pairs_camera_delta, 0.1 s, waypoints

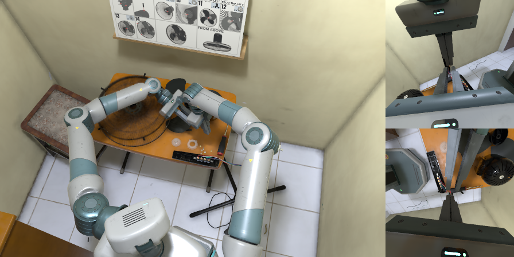R 63 9 1542, 22 54 82, 56 -75 35, 1. L 22 -17 1555, 77 63 12, -56 75 -35, 12. Base. Camera 2259, -3 -44 -90

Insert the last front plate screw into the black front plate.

R: position x=+1 y=+0 z=+0 rotation rx=+0.1 ry=-0.2 rz=+0.1 grip=-1 | L: position x=+4 y=+3 z=+1 rotation rx=+0.1 ry=+0.0 rz=-0.1 | base forward=+0 left=+0 turn_left=+0.0
